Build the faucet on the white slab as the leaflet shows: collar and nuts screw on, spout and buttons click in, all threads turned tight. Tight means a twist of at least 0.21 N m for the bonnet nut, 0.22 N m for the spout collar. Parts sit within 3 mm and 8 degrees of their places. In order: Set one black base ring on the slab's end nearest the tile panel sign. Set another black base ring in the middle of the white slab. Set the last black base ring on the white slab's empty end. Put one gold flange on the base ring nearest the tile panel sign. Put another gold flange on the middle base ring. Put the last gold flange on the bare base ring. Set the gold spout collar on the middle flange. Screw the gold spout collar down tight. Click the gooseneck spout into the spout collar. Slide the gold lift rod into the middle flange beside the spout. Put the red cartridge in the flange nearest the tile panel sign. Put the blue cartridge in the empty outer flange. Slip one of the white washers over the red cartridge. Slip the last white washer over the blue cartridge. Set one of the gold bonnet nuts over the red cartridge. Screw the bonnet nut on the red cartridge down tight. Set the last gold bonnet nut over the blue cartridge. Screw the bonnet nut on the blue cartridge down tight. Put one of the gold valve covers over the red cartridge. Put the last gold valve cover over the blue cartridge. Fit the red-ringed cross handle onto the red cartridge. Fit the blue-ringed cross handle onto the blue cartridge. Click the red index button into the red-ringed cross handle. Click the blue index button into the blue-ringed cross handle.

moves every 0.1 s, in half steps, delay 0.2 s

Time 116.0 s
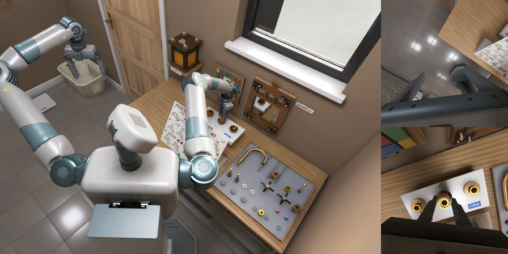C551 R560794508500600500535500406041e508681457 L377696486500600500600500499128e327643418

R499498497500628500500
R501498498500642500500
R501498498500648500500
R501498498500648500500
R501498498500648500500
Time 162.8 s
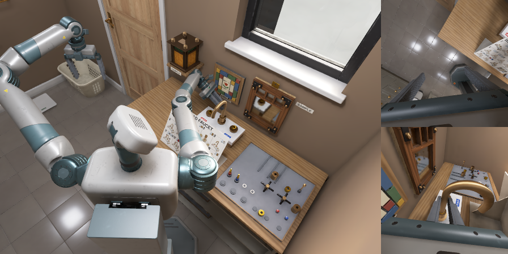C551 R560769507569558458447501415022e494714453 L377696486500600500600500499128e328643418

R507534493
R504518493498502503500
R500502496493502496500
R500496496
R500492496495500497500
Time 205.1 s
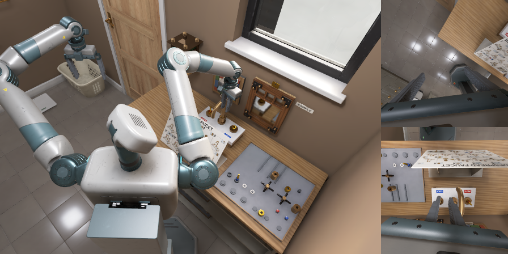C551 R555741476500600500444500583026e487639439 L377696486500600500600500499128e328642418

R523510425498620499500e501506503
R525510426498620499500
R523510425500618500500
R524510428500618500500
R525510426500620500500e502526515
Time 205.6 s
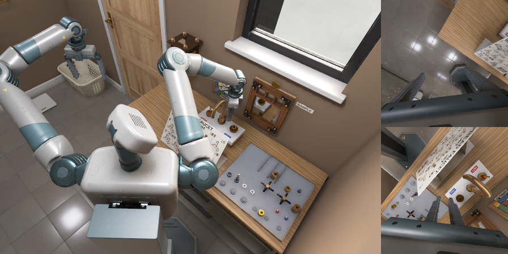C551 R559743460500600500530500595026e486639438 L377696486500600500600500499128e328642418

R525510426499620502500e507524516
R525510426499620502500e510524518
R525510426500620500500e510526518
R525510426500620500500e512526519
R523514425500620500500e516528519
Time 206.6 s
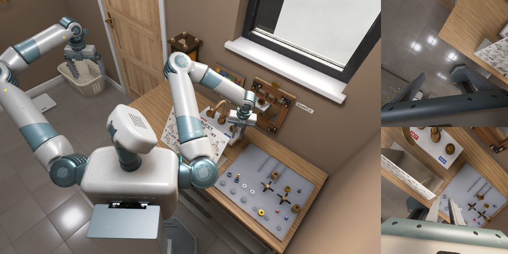C551 R568751432500600501593501464026e493649446 L377696486500600500600500499128e328642418

R525606426498620499500e568586542
R523612425498620499500e577590539
R524614423500620500500e583600537
R524612423500620500500e587608531
R523608425500616500500
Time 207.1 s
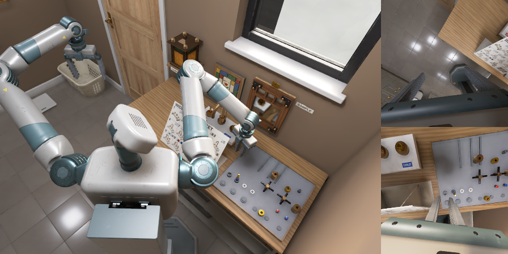C551 R572769420500600500545500411026e504661452 L377696486500600500600500499128e328642418

R520602437500600500500
R515592450501578498500
R510566469501548498500
hold
hold
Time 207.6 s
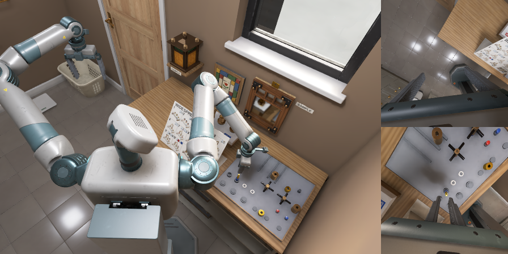C551 R575790407500600500477500403026e521680457 L377696486500600500600500499128e328642418

R500502496500502500500
hold
hold
R501506498
R501514498
hold
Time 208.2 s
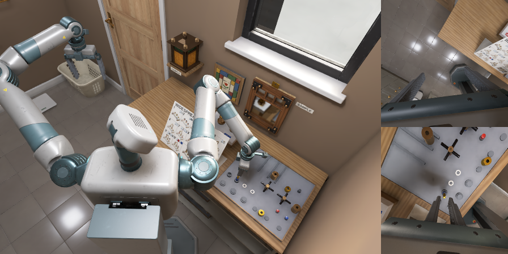C551 R576793406500600500470500404026e523685457 L377696486500600500600500499128e328642418

hold
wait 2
R499500497
hold
R501510498
R502526497
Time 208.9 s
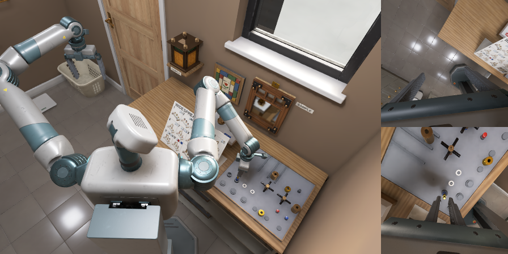C551 R576795406500600500471500404026e523687457 L377696486500600500600500499128e328642418

R502544497
R502558497
R499562497
R501556498
R499544497
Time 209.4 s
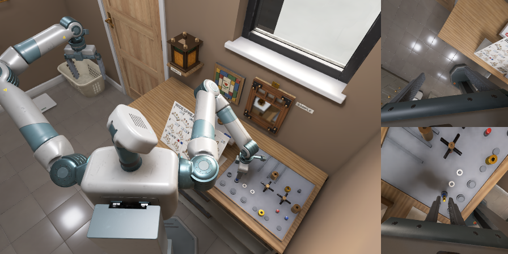C551 R576803406500600500471500404026e524694457 L377696486500600500600500499128e328642418

hold
hold
R501502498
hold
hold
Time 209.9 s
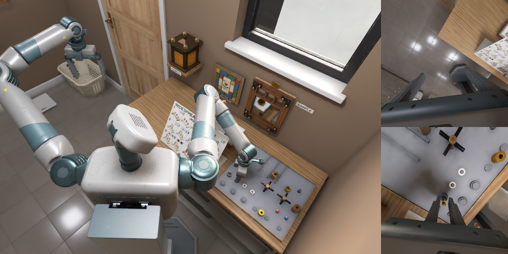C551 R576809406500600500471500404026e524699457 L377696486500600500600500499128e328642418

hold
R501500498500500500474
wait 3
R501494498
R501474498
R501452503500498500500
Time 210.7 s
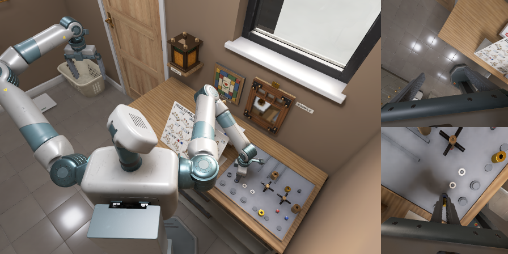C551 R576809406500600500471500404011e524699457 L377696486500600500600500499128e328642418

R500438526500490500500
R500438552500480500500
R503446586500466500500
R503456613500456500500
R503460627500450500500
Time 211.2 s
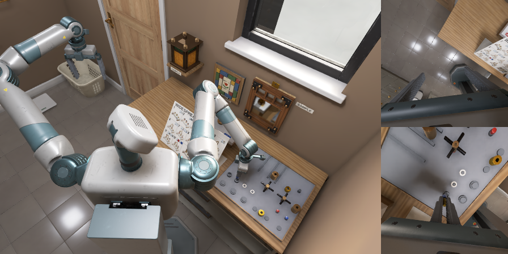C551 R576801409500600500475500403011e522691457 L377696486500600500600500499128e328642418

R504460634500448500500
R505460635503448499500
R504460637503448499500
R504460637503448499500e466472493
R502460636502448501500
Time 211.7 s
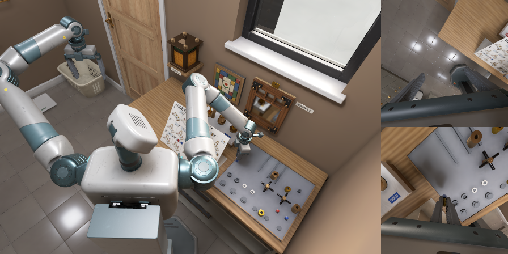C551 R577793433500600499506499400011e509681457 L377696486500600500600500499128e328642418

R502462636500448500500
R502462636500446500500
R504462637501446498500
R502462636503446499500
R506464631503448499500e520502503
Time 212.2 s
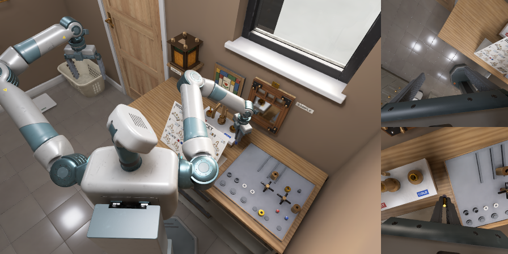C551 R577785460500600499541499409011e503677456 L377696486500600500600500499128e327642418

R504470623502452501500e528504504
R504492596502462501500
R502516569502472501500
R503534537
R501538517
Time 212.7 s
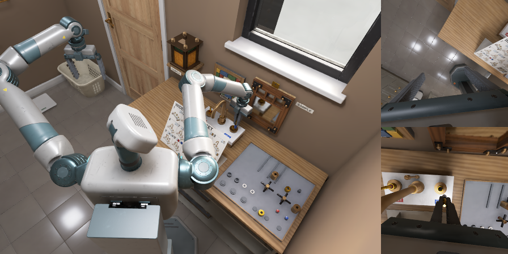C551 R578779486500600499569499428011e506677456 L377696486500600500600500499128e327642418

R501526506
hold
hold
R500500496
hold
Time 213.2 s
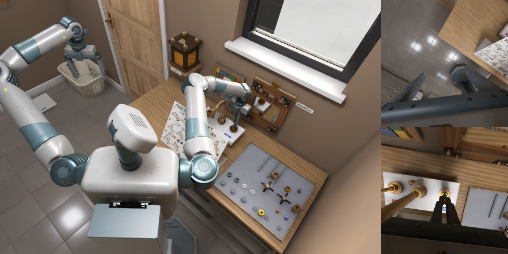C551 R578785491500600500574500433011e509682457 L377696486500600500600500499128e327642418

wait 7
R501500498
R501502498500498500500
R501504498500484500500
R501506498500468500500
R501508498500454500500
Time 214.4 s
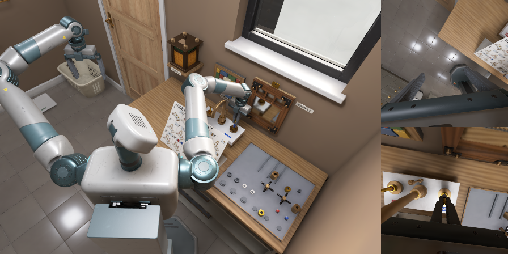C551 R578786491500600500574500433011e509683457 L377696486500600500600500499128e327642418

R501508498500452500500
R501506498500464500500
hold
hold
R501498498500496500500
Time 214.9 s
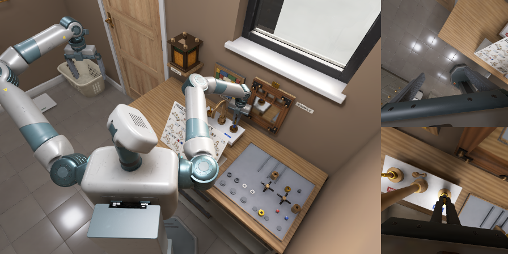C551 R578787491500600500589500455011e509683457 L377696486500600500600500499128e327642418

hold
hold
hold
R502512497
R502526497
R502536497
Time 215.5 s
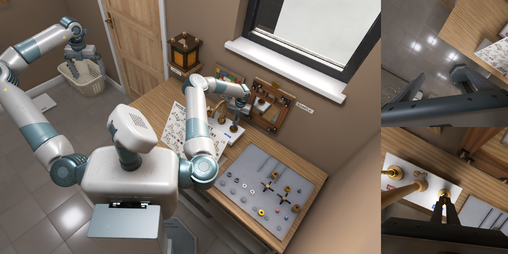C551 R578787491500600500590500457011e509683457 L377696486500600500600500499128e327642418

R501536498
R501526498
hold
hold
hold
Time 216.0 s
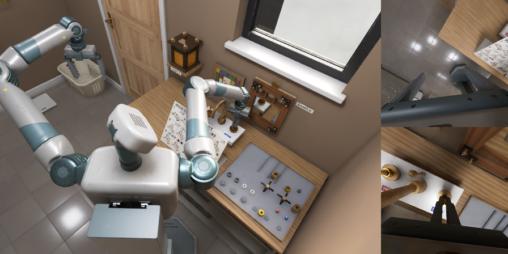C551 R578793491500600500590500457011e510687457 L377696486500600500600500499128e327642418

R499500497500500500527
hold
hold
hold
R502484497
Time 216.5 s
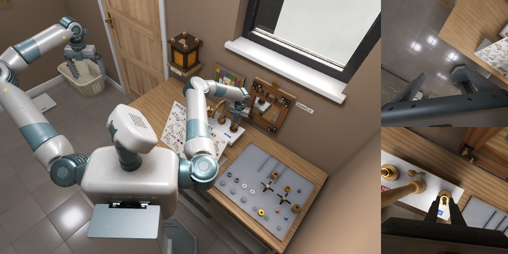C551 R578794491500600500590500457038e510688457 L377696486500600500600500499128e327642418

R502456497
R501430494e493452496
R501412487502502501500
R503424464502512501500
R508452430500524500500
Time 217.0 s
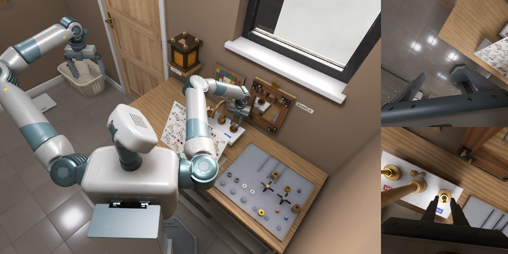C551 R578789491500600500590500457038e509684457 L377696486500600500600500499128e327642418

R510488398500538500500
R513516374500546500500
R513532362500550500500
R514540356497550501500e511506502
R514544353497550501500
